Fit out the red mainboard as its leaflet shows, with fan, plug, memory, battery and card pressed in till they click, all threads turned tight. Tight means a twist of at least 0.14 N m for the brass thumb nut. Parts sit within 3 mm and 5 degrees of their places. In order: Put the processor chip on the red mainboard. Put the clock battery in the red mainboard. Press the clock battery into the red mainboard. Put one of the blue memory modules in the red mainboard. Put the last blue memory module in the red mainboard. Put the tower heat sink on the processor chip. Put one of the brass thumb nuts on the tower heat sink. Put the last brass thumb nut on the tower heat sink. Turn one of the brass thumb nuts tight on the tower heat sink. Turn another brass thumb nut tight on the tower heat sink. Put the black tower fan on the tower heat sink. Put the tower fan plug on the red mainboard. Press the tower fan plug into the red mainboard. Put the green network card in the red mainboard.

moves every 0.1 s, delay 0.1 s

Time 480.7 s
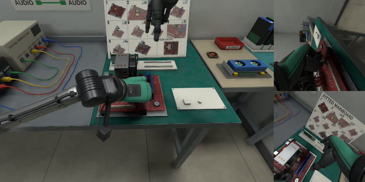C546 R511550364485596478480519596067t515492624i515603625m506544574r490541566l479539560e580520292 L500592332502576565400506495000t515464624i516444625m507455563r490458556l478459551e400568271

L499502497505500497500
L500502499501500501500
L500501500498500504500
L501500501497500504500
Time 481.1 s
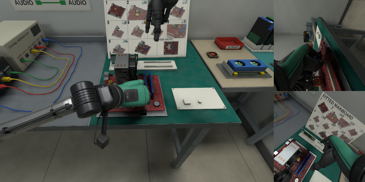C546 R511550364485596478480519596067t515492624i515603625m506544574r490541566l479539560e580520292 L500593331504572569401509496000t515464624i516444625m507455563r490458556l478459551e397571267

hold
L500500500
hold
hold
